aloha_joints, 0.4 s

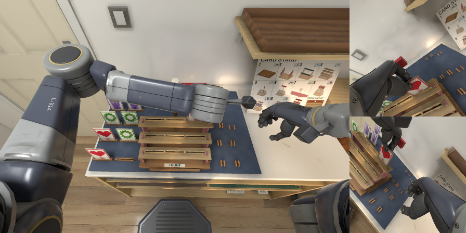R joints 92 56 -59 133 75 -98 7, 340 -292 280, -1 0 -100, 96 29 -1, 32, tips 15 23 124, 21 70 126, 4 70 125, -12 71 122, -27 73 109. L joints -2 93 -92 100 47 -96 100, 444 -90 268, 15 -1 -99, -99 2 -15, 0, tips 15 -40 124, 25 -52 126, 6 -52 126, -10 -43 56, -22 -42 51. Torso joints 633. Base. Head 0 54. Camera 106 -2 684, 58 0 -81, 0 -100 0
[-0.032, 1.623, -1.605, 1.750, 0.828, -1.668, 1.741, 0.00, 0.015, -0.040, 0.124, 0.025, -0.052, 0.126, 0.006, -0.052, 0.126, -0.010, -0.043, 0.056, -0.022, -0.042, 0.051, 1.609, 0.979, -1.022, 2.318, 1.302, -1.707, 0.128, 0.33, 0.015, 0.023, 0.124, 0.021, 0.070, 0.126, 0.004, 0.070, 0.125, -0.012, 0.071, 0.122, -0.027, 0.073, 0.109, 0.633, 0.000, 0.000, 0.000, 0.000, 0.950]

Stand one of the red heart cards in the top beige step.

[-0.032, 1.622, -1.606, 1.750, 0.827, -1.667, 1.742, 0.03, 0.015, -0.036, 0.124, 0.025, -0.055, 0.126, 0.006, -0.055, 0.126, -0.010, -0.043, 0.056, -0.021, -0.042, 0.051, 1.609, 0.979, -1.021, 2.317, 1.302, -1.707, 0.128, 0.34, 0.015, 0.023, 0.124, 0.021, 0.070, 0.126, 0.004, 0.071, 0.125, -0.012, 0.071, 0.122, -0.027, 0.073, 0.109, 0.633, 0.000, 0.000, 0.000, 0.001, 0.950]
